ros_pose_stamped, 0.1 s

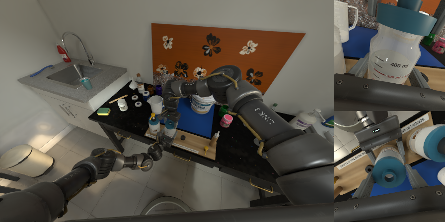R 585 -52 150, -1 1 -100, 62 78 0, 70. L 594 -57 59, 84 -53 -14, -53 -85 0, 79. Base. Head -3 46. Camera 131 -4 749, 69 -4 -72, -5 -100 0
right_pose: {position: {x: 0.5852, y: -0.0520, z: 0.1501}, orientation: {x: -0.330, y: -0.944, z: -0.003, w: 0.004}}
right_gripper: {position: 0.0702}
left_pose: {position: {x: 0.5944, y: -0.0574, z: 0.0588}, orientation: {x: 0.727, y: -0.208, z: 0.629, w: 0.182}}
left_gripper: {position: 0.0788}
base: {forward: 0.0000, left: 0.0000, turn_left: 0.000}
head: {pan: -0.052, tilt: 0.803}

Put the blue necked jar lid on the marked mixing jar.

right_pose: {position: {x: 0.5864, y: -0.0520, z: 0.1459}, orientation: {x: -0.331, y: -0.944, z: -0.003, w: 0.004}}
right_gripper: {position: 0.0669}
left_pose: {position: {x: 0.5942, y: -0.0575, z: 0.0589}, orientation: {x: 0.726, y: -0.208, z: 0.629, w: 0.182}}
left_gripper: {position: 0.0749}
